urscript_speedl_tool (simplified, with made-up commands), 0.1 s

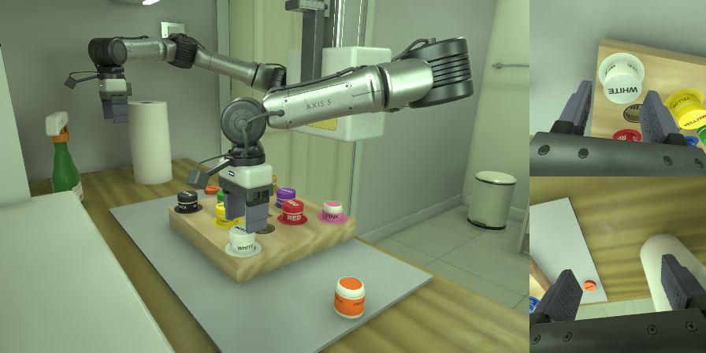R -423 128 992, 0 100 0, -59 0 81, 94. L -33 251 571, 0 100 0, -60 0 80, 57. Base. Camera 366, 0 29 96, 100 -1 0

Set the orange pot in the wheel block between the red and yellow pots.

right: speedl(in_tool([0.000, 0.000, 0.000, 0.00, 0.00, 0.00]), a=5)
right: rq_move(1)
left: speedl(in_tool([-0.070, -0.195, 0.016, 0.00, 0.00, 0.00]), a=5)
left: rq_move(99)
set_base([0.000, 0.000, 0.00])
